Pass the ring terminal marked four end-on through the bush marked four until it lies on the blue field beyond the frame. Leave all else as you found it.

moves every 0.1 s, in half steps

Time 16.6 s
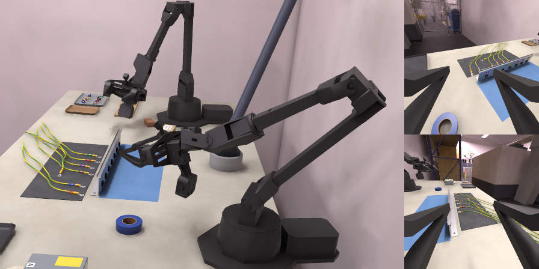C518 R437604643471508405405489528066 L469596510414531541539488591066

R498492500498500502460 L498490502502500502500
R497490495498498502460
R494488489496494499460
R492488478497488495500
R490492467498480491500
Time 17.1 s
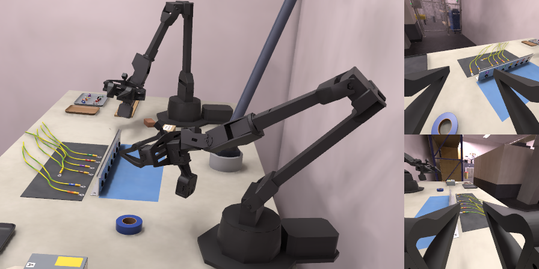C518 R436603641475508404403492524029 L469596510414531541539488591066

R491496453500470488500
R491500443503462486500
R492502435505458485500
R492504435509456485500
R494504436513456488500
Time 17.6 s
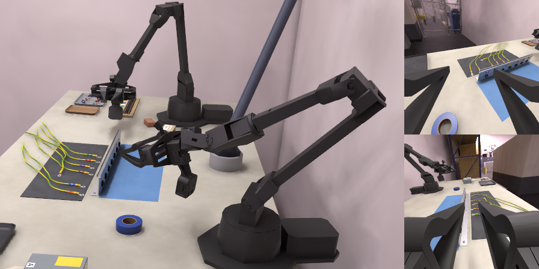C518 R435605630502513401400505499021 L469596510414531541539488591066

R494504438518456491500
R492504437521456496500
R490506437525456499500
R488508435526458503500
R487508432529462506500
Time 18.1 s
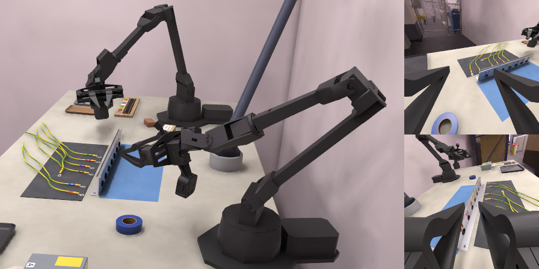C518 R433607618531528409405514472021 L469596510414531541539488591066

R487510432533464510500
R487510432534468513500
R484510434537472518500
R480510435537476519500
R477508432538480524500
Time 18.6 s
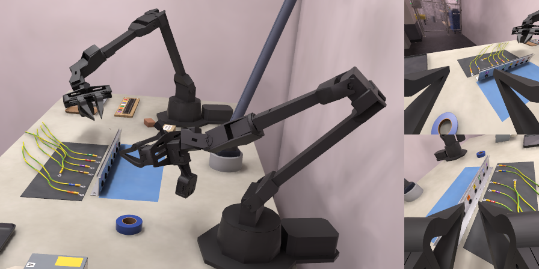C518 R431611605545553428411518457021 L469596510414531541539488591066

R475510430538484526500
R476508426539490530500
R478506424537494532500
R478504424534500535500
R478504426532504537500
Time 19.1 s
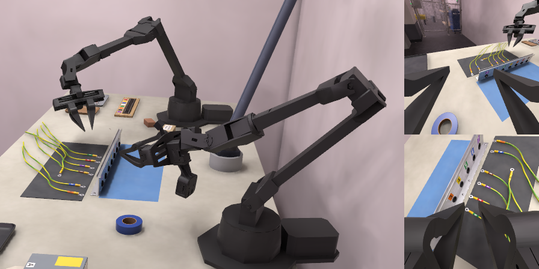C518 R427615593538576447411516458021 L469596510414531541539488591066

R474506426529510538500
R470506425527514540500
R468508424523518541500
R468506424518520542500
R471506427514522542500
